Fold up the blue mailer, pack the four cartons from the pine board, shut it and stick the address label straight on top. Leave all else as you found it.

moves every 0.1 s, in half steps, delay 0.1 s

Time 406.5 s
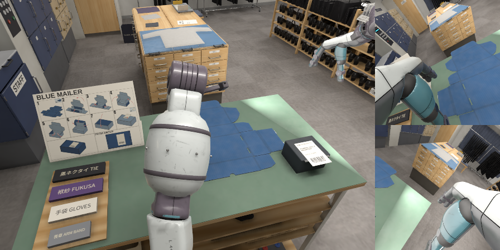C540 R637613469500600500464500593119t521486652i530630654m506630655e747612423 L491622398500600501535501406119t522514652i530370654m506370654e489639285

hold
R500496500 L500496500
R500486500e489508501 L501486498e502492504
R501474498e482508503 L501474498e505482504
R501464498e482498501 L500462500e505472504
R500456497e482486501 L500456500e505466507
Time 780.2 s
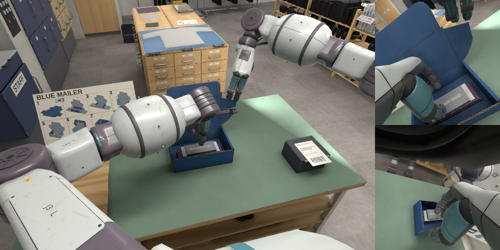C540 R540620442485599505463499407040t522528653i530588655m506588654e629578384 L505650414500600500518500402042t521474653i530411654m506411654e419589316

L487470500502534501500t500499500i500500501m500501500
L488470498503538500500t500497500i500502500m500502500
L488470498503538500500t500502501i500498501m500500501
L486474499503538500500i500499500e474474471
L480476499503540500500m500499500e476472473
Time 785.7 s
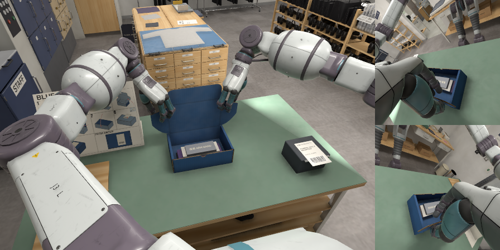C540 R534632437487599510440501420021t522536654i530576655m506579654e634586382 L468632423508599515413499550022t521467654i530427655m506424655e425580326

R492500491499528502500i500495500m500501500 L512500494501472498500i500506500
R493498492499528502500i500494500 L511500496501472498500t500496500m500501500
R491500492500528503500i500494500 L511500496501472498500t501490498i500503498m500503499e477498474
R491500492500526503500i500494500 L510500498500474500500t502485497i500505497m500505498
R491498492499524502500t501509499i500498499m500498500 L510500498500476500500t502482495i500506496m500505498
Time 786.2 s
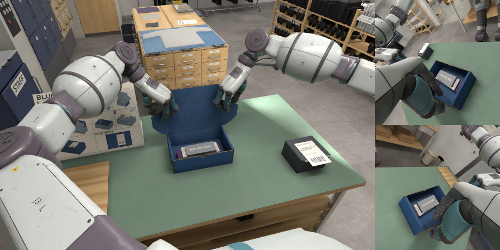C540 R532632435490599514421501438022t521531654i530567655m506579654e643587380 L470632422504599517403499526018t521467654i530435654m506424655e418581318

R491500492500524500500t502515497i500496497m500497499 L510500498501476498500t502485496i500505498m500505498
R491500495502524501500t502519495i500494496m500495498 L511498499501476498500m500505499
R491500495502524501500t502516496 L511498499501476498500i500502500m500505498
R491498495500524500500t501513497m500496499 L511498499501476498500t500492498
R488498496500524500500e515490497 L511500499501476498500t500491498i500503499m500503499
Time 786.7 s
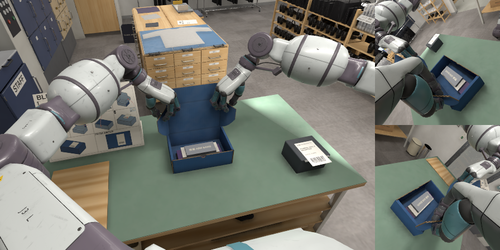C540 R531632434493599516410501457006t522542652i530560651m506575653e648587378 L473632422500599517400499504004t522458652i530440652m506428653e414581313

R488498496502524501500i500498500 L512500502501478498500
R490498497502524501500i500497500m500498500 L510500503500478500500i500504499e489490486
R490498497499522502500t500509497i499495499m500498500 L512500502500476500500t500490498m500501500
R488500498499522502500t501510497m500498500 L512500502502476501500i499505499
R488500498502524501500t501511497m500498500 L510502503501476498500m500501500
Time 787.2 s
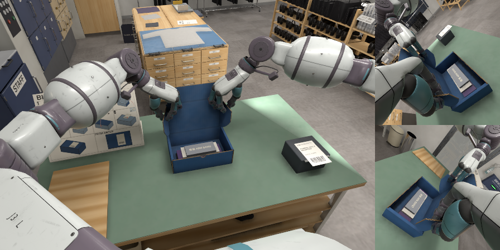C540 R528632433496599516403500477003t522542652i529560652m506572653e651586378 L475632422496599517402499483002t522458652i530440652m506431652e411579309

R488500498503524500500i500495499 L510502503501476498500t500489497i500506498m500502500
R488500498500524500500 L510502503500478500500t500488497
R488500498500524500500t501512497i500494498m500499500 L510504503500478500500i500507497m500502500
R493502497502516504500i500493497e510494498 L509504502505484497500
R497502495504504511500t503513497 L504504495509496492500
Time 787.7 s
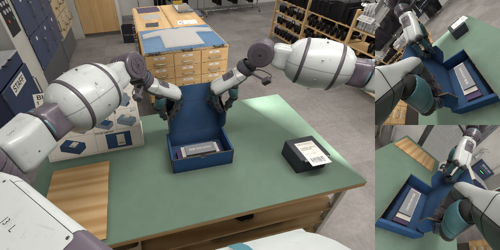C540 R526632433500599517400500499001t520543652i529560653m506568652e653585377 L478631423494599516407500463000t520458653i530441653m506434652e409578306

R502504491506496518500m500502501 L500506490511504486500t502488497m500499501
R503504490506492521500 L502508488514508483500
R505508484510488523500 L502512481518512484500
R508516471514484524500 L504520470522516482500e478532444
R512522463515482525500 L502524463522518482500
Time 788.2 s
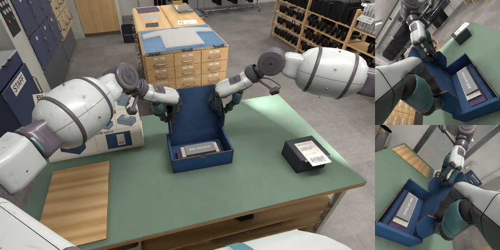C540 R526632430482596523402484493002t520543653i530561653m506569653e661590373 L479632420507596529406516469001t520458653i530440653m506434653e406583298

R511522470512482523500 L501524467521518484500
R508522478511484519500t504511497i499491497m500499500 L502526476519516487500
R508522481511486519500 L501524480517516485500t503489497i499510496
R508524481511486519500i499489495 L501526480516516487500
R508524483510484516500 L499528482516516490500
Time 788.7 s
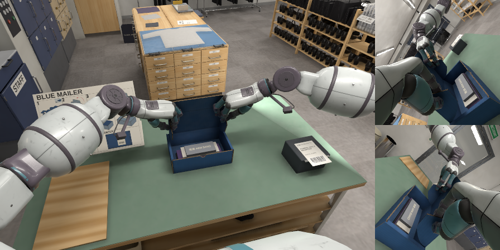C540 R529636422461587530408467477001t520544652i529562655m506569653e672600364 L479636412524587543407533486001t520457653i529438654m506433653e402592285

R506524487511482514500 L500526484516516490500
R506524487511482514500 L499528486516518490500t503491498i500512495
R507530482513484516500e512546469 L499532482520516491500
R506536479519486518500e514554460 L500540477523514490500
R508542478523488519500e515564453 L503544477528512491500
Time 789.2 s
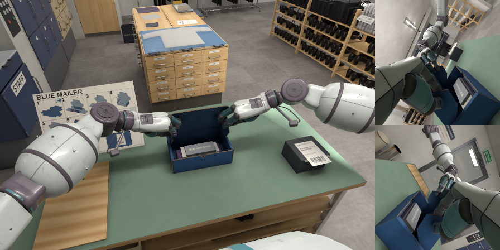C540 R530640418446577534418460460002t520544652i529563654m506569653e677611356 L479640407536576553409540504001t520457653i530438654m506433653e402601278

R506544479525490517500e512564450 L504548480529510493500
R504546483523492516500t507510497i500488495m500501500e505562453 L503548484528510494500
R503542487521492515500 L500546487527510496500t506491498i499512495
R503542490520492511500 L502544491521508496500
R502538494515494507500 L502540494517506498500e509526486
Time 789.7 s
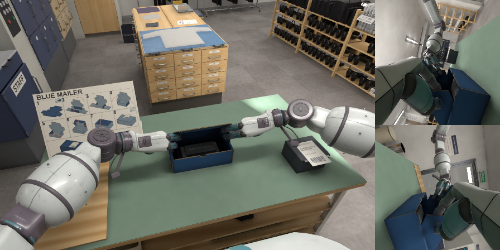C540 R532649413434559546426460446003t519544652i530565655m507571653e680625344 L479649402543559568411539521002t518456652i529436655m506433653e403611268

R501530498509496505500 L501530498510504500500e505516494
Rt509509498i498486495m499498500 L502520501e506510499
R500512503497498500500 Lt509491498e505508504
hold
Rt505505499i500492497m500499500 L500510503497502497500t505496499i500507497
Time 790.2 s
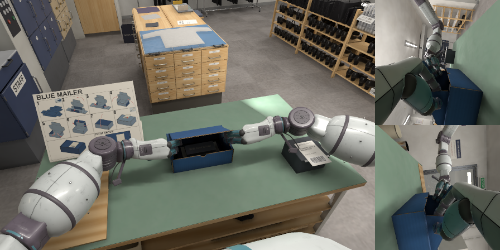C540 R532652412433554550427463442004t518544652i529565655m506571654e680630340 L480652401542555572410537525003t517456652i529435655m506432653e404614265

Rt500501500i501500500m500501500 Lt499500500i500501500m500501500
Rt500500499 Lt500501500i500499500m500499500
Rt501500500i501500500m500502500
Rt502499500i500500499 Lt502501500i500500499m500498500
Ri500501499m500502500 Lt502501500i500499500m500498500
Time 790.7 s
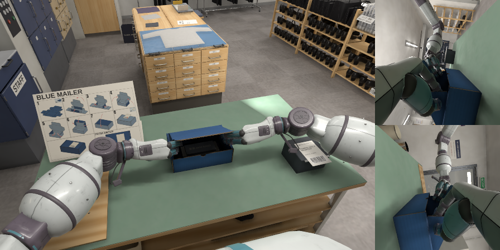C540 R532653412432555549428463442007t517542652i530567656m506572654e680631340 L480653401543555572411538525006t515458652i529434655m506431653e404615265

Rt502495500i500508500m500506500 L499504502t502505500i500495500m500494500
Rt503492501i500511500m500509500 Lt504509501i500488500m500491501
Rt504491501i500511500m500506500 Lt505509501i501487500
Rt503495501m500501500 Lt503503501i501492500
R500500500t501500501 Lt501499500
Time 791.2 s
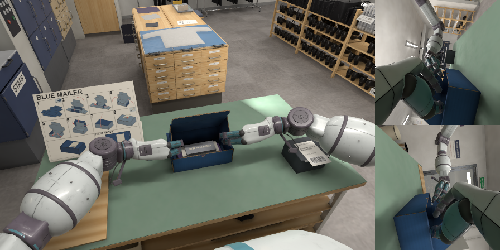C540 R532653412432555549428462442025t521534653i530578655m506581654e680631340 L480653402544555571411538525025t520467653i529422655m506422654e404615266

Lt500497500m500499500
R502500488t500503500 L502498488t500497500
R505496468t500503500 L507496469
R512494453 L508494452
R516492451e533488478 L506494448e491496454
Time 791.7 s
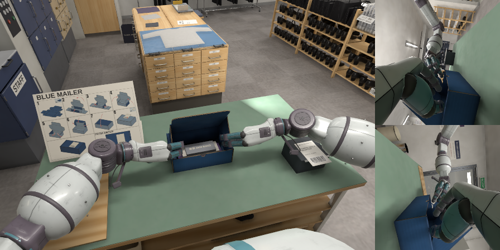C540 R533653408432555548428462442023t522536653i530580655m506579654e681631339 L480653398544555571411538525023t521464653i530421655m506421654e404614263

R515496463e525488485 L501496460e496502463
L501500483
hold
hold
R500500500 L500502500
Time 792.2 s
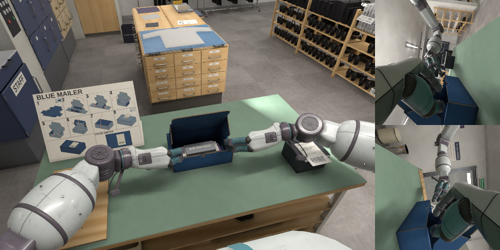C540 R535652402432555549428462442022t522537653i530580655m506579654e687629336 L481652391543555571411538525023t521464653i530421655m506421654e402613256

hold
hold
R500500497 L500500497
R500500497
R501500498
